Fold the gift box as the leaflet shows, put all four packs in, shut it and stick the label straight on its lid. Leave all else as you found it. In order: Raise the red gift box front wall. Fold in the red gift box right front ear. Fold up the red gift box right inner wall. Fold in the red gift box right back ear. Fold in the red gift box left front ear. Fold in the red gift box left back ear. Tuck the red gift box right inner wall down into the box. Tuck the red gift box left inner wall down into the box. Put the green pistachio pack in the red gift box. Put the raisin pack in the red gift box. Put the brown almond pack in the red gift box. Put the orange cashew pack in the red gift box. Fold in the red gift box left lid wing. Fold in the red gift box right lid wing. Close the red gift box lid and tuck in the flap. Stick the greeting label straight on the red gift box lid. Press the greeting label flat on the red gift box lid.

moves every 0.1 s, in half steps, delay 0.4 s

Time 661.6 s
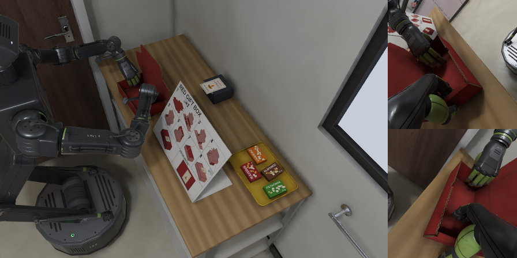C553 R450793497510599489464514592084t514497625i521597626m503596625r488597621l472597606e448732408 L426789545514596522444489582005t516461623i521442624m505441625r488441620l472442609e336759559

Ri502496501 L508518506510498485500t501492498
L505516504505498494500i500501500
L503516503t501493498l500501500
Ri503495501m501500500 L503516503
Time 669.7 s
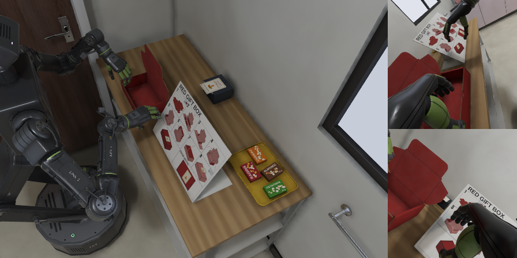C553 R458762458535588531567453557066t515506624i521587625m504587625r488588621l473590609e426750355 L418762522505600497416506554066t515494625i521413625m504413625r487412621l473413609e343765552

R499496502e453566542
Re450564547
R497496500501500498500e449562554
Re447558560
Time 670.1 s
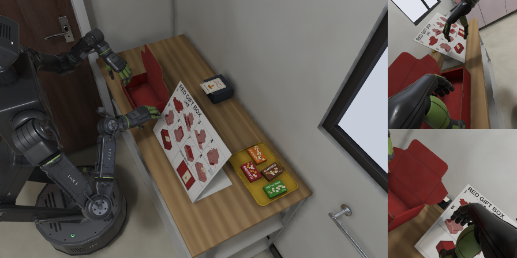C553 R458762458535589530567454558066t515506624i521587625m504587625r488588621l473590609e418764361 L418762522505600497416506554066t515494625i521413625m504413625r487412621l473413609e343765552

R500496500e446552567
Re449542567
Re469524542
hold
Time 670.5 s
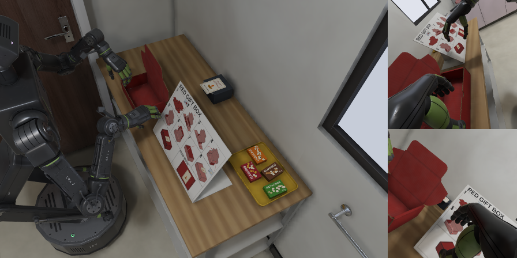C553 R458762458535588531567453557066t515506624i521587625m504587625r488588621l473590609e407777373 L418762522505600497416505554066t515494625i521413625m504413625r487412621l473413609e343765552

hold
hold
B500498500
B500494500
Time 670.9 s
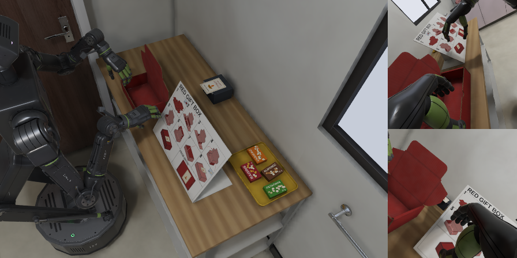C553 R458762458535589530567454557066t515506624i521587625m504587625r488588621l473590609e400783382 L418762522505600497416506554066t515494625i521413625m504413625r487412621l473413609e343765552

B500489500
B501483500
B501478500
B501473500
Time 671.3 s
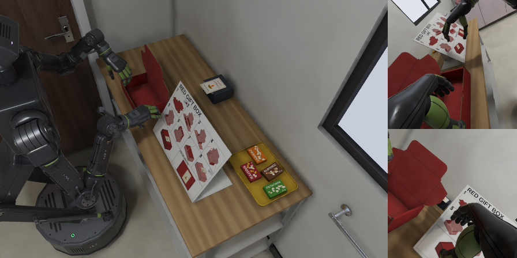C553 R459762458535589530567454558066t515506624i521587625m504587625r488588621l473590609e400783381 L418762522505600497416506554066t515494625i521413625m504413625r487412621l473413609e343765551

B501468500
B502464500
B502460500
B502456500
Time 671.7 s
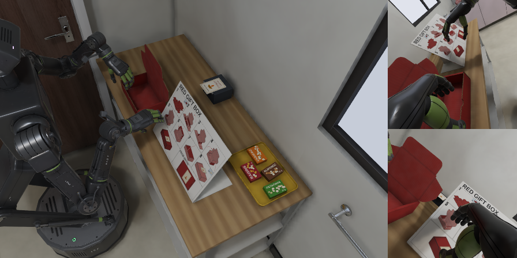C553 R463762449535589530567453557066t515506624i521587625m504587625r488588621l473590609e405783373 L422762513505600497416506554066t515494625i521413625m504413625r487412621l473413609e348765543

B502452501
B503448501
B503444500
B502441500
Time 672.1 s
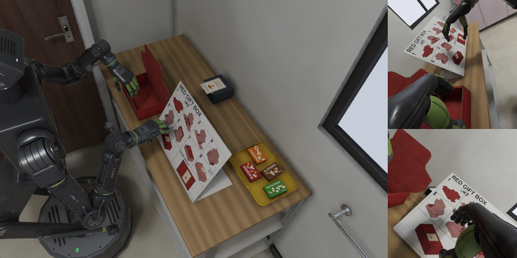C553 R471762434535589530567454557066t515506624i521587625m504587625r488588621l473590609e413783358 L431762498505600497416506554066t515494625i521413625m504413625r487412621l473413609e356765527

B502439500
B503436500
B503434500
B503432500
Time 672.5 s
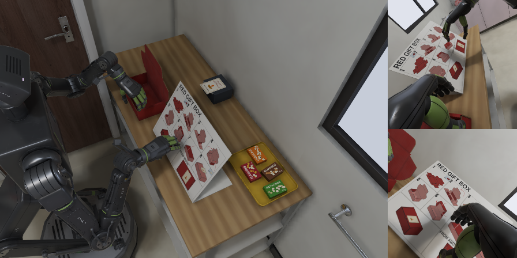C553 R483762413535589530567454558066t515506624i521587625m504587625r488588621l473590609e425783336 L442762477505600497416506554066t515494625i521413625m504413625r487412621l473413609e367765506

B503431500
B503430500
B503430500
B503429501
